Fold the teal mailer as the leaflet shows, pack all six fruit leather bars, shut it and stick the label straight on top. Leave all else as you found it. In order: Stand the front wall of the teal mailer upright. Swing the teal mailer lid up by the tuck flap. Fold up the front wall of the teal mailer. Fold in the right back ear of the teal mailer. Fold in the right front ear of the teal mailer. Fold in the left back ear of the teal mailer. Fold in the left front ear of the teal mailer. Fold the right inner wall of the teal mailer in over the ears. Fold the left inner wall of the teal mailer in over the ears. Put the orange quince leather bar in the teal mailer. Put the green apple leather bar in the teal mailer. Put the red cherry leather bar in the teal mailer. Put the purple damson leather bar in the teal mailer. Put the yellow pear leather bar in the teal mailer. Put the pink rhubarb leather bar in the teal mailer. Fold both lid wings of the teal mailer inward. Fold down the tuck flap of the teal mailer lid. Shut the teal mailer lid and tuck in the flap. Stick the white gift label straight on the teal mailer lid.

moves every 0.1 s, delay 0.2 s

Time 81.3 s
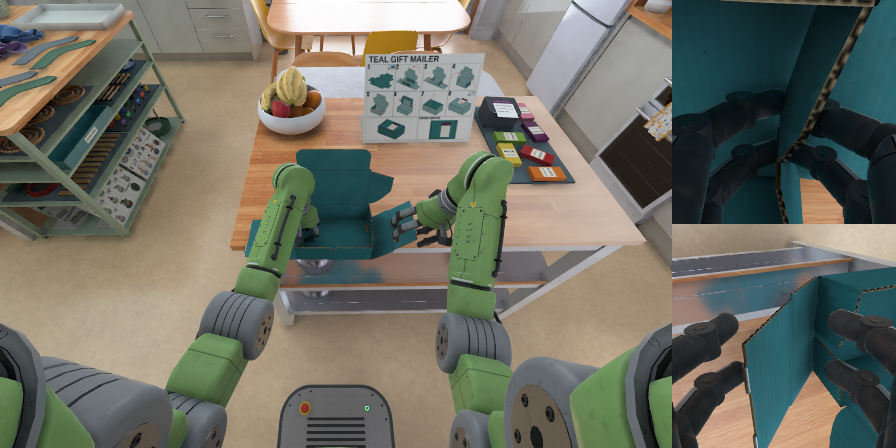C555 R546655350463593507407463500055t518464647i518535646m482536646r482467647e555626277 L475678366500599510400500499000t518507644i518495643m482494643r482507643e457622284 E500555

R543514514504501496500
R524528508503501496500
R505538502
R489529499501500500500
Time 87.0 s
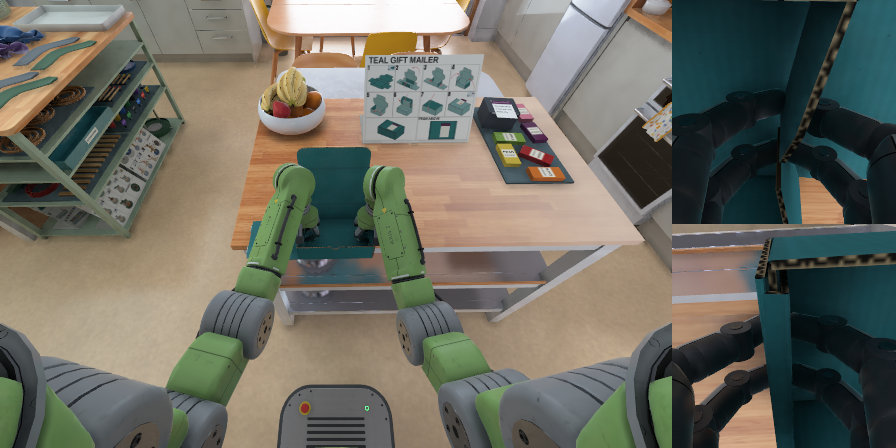C555 R524677365499599512400499501003t518488644i518507642m482508643r482489643e540633285 L475678367500599511400500499000t518507644i518495643m482494643r482507643e458622286 E500555

Rm500480490r500521490
R500516499t500512495i500484492m500481491r500520491
R500518499t500511496i500485493m500483492r500518492
R500519498t500510496i500486494m500484493
Rr500517493
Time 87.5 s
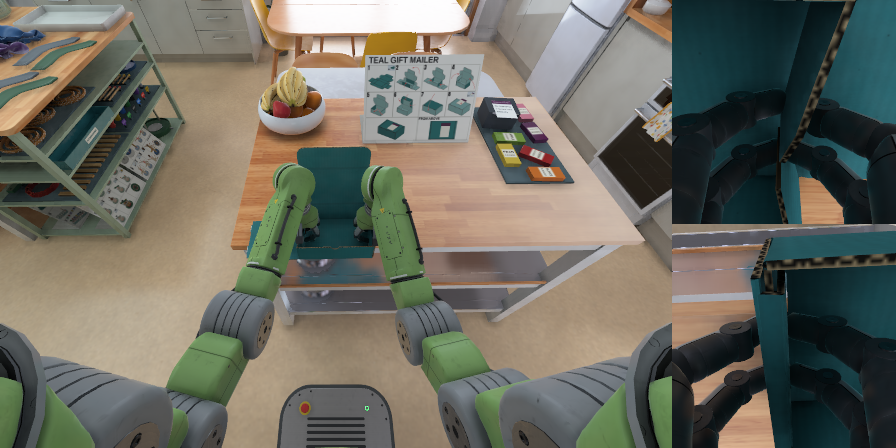C555 R524677365499599512400499501003t518488643i518507642m482508643r482489643e539633285 L475678367500599511400500499000t518507644i518495643m482494643r482507643e458622286 E500555

Rt500510496i500487495m500485494 Lt501480489i500530480m500536472r500463470
hold
Rt500509496i500488495r500516494
Rm500486494
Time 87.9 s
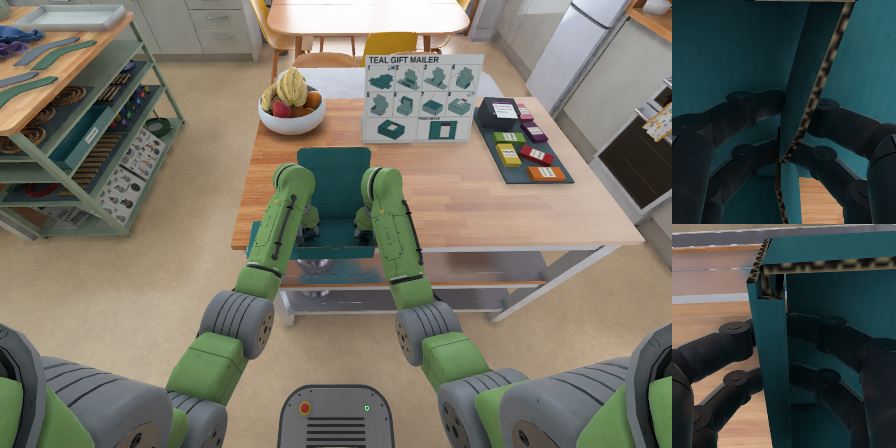C555 R524678365500599512400499501004t518488644i518507642m482508642r482489643e539633285 L475678367500599511400500499000t518507644i518495643m482494643r482507643e458622286 E500555

hold
R501512498 Lt501489495i500516492m500521489r500479488
R502508499498499500500 Lt500500499i500501500m500501500r500499500
R502504500 L499502500t500501500i500499500m500499500r500501500
R503500501498498500500 Lt500501500i500499500m500499500r500501500
R503499501 L499498499i500501499m500501499r500499499
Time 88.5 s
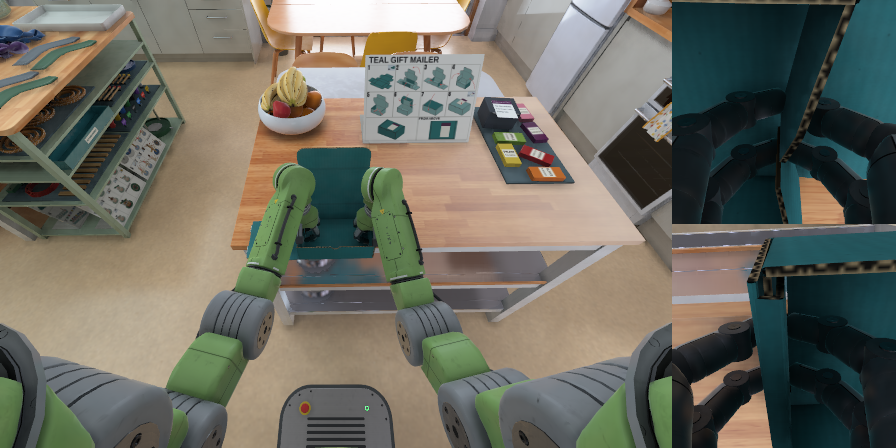C555 R524678365499599512400499500004t518488644i518508642m482508643r482489643e539633284 L475678366500599511400500499000t518508644i518494644m482494644r482507644e458622286 E500555

R502499500 L499492498i500500499m500501500r500499500
L499479496t500505500i500494500m500495500r500505500
L497464494t500513501i500485501m500487501r500512501
L495456493t500509501i500490502m500490501r500509501
